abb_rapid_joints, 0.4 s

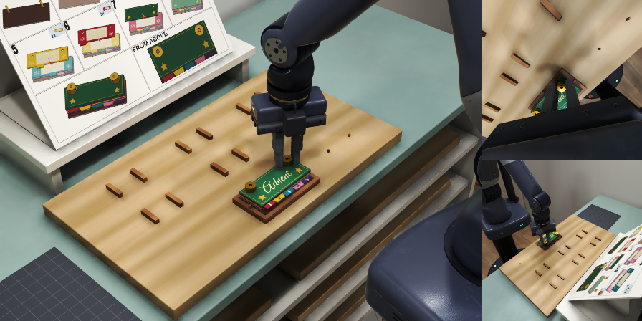R joints -18 33 107 0 40 -139, 411 117 66, 1 0 -100, -38 -93 0, 17. Torso joints 539. Camera -330 701 843, 64 -43 -64, -57 -82 -2
MoveAbsJ [-18.4,33.0,106.7,-0.2,39.9,-139.4], vmax, fine, tool0;
g_MoveTo 16.9;
Set_torso [538.8];

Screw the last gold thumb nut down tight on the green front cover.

MoveAbsJ [-18.6,32.8,106.9,-0.8,39.7,-90.0], vmax, fine, tool0;
g_MoveTo 13.0;
